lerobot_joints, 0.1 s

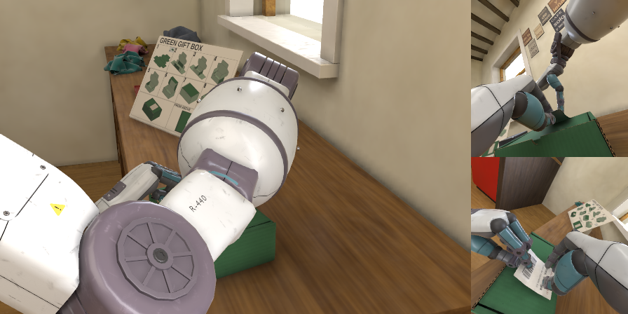R joints 62 30 -49 92 76 -74 -43, 689 -38 120, 0 0 -100, 10 100 0, 20, tips 21 38 153, 30 78 155, 6 78 154. L joints 17 13 -44 106 90 47 -79, 621 -39 111, 89 -7 -44, -45 -15 -88, 0, tips 22 -50 153, 25 -67 155, 8 -56 81. Torso joints 514. Base. Camera 248 -772 535, 50 78 -38, 84 -54 -1
{"right_j1.pos": 62.4, "right_j2.pos": 30.4, "right_j3.pos": -48.9, "right_j4.pos": 91.6, "right_j5.pos": 76.1, "right_j6.pos": -73.8, "right_j7.pos": -42.7, "right_grip.pos": 17, "right_thumb_x.pos": 21.0, "right_thumb_y.pos": 37.8, "right_thumb_z.pos": 153.1, "right_index_x.pos": 29.8, "right_index_y.pos": 78.1, "right_index_z.pos": 154.8, "right_middle_x.pos": 5.6, "right_middle_y.pos": 78.0, "right_middle_z.pos": 154.4, "left_j1.pos": 16.8, "left_j2.pos": 13.1, "left_j3.pos": -44.2, "left_j4.pos": 106.4, "left_j5.pos": 90.1, "left_j6.pos": 47.5, "left_j7.pos": -79.2, "left_grip.pos": 0, "left_thumb_x.pos": 21.7, "left_thumb_y.pos": -50.2, "left_thumb_z.pos": 153.1, "left_index_x.pos": 24.8, "left_index_y.pos": -66.6, "left_index_z.pos": 154.6, "left_middle_x.pos": 8.4, "left_middle_y.pos": -55.7, "left_middle_z.pos": 80.8, "t1.pos": 513.8, "forward.pos": 0.0, "left.pos": 0.0, "turn_left.pos": 0.0}

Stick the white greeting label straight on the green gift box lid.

{"right_j1.pos": 61.5, "right_j2.pos": 30.2, "right_j3.pos": -49.2, "right_j4.pos": 90.8, "right_j5.pos": 75.6, "right_j6.pos": -72.8, "right_j7.pos": -43.6, "right_grip.pos": 17, "right_thumb_x.pos": 21.1, "right_thumb_y.pos": 37.5, "right_thumb_z.pos": 153.1, "right_index_x.pos": 29.8, "right_index_y.pos": 78.4, "right_index_z.pos": 154.1, "right_middle_x.pos": 5.6, "right_middle_y.pos": 78.2, "right_middle_z.pos": 154.5, "left_j1.pos": 17.1, "left_j2.pos": 13.4, "left_j3.pos": -44.6, "left_j4.pos": 106.6, "left_j5.pos": 91.4, "left_j6.pos": 48.0, "left_j7.pos": -80.1, "left_grip.pos": 0, "left_thumb_x.pos": 23.3, "left_thumb_y.pos": -55.0, "left_thumb_z.pos": 151.8, "left_index_x.pos": 25.5, "left_index_y.pos": -61.8, "left_index_z.pos": 152.9, "left_middle_x.pos": 8.4, "left_middle_y.pos": -54.9, "left_middle_z.pos": 81.5, "t1.pos": 513.9, "forward.pos": 0.1, "left.pos": 0.0, "turn_left.pos": 0.0}
